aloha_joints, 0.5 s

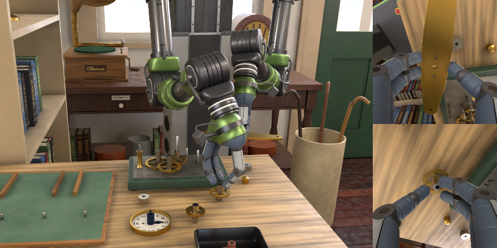R joints 2 11 105 14 -82 159, 567 -214 54, -6 -2 -100, -93 -37 6, 13, tips 0 -16 146, 12 14 147, -12 14 147. L joints -46 5 119 -12 -87 -165, 398 -78 88, -2 2 -100, 88 -47 -3, 32, tips 0 25 145, 12 -24 146, -12 -24 146. Torso joints 642. Base. Camera 1266 -558 441, -89 33 -32, 34 94 2
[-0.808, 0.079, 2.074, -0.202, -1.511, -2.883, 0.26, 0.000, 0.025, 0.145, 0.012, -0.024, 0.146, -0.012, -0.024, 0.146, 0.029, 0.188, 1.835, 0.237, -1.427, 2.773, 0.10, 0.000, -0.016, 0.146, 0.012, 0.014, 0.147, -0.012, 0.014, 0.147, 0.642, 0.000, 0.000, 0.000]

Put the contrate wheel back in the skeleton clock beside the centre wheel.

[-0.808, 0.080, 2.075, -0.202, -1.513, -2.883, 0.14, 0.000, 0.006, 0.139, 0.012, -0.009, 0.141, -0.012, -0.009, 0.141, 0.029, 0.178, 1.815, 0.238, -1.398, 2.766, 0.05, 0.000, -0.011, 0.146, 0.012, 0.009, 0.147, -0.012, 0.010, 0.147, 0.642, 0.000, 0.000, 0.000]
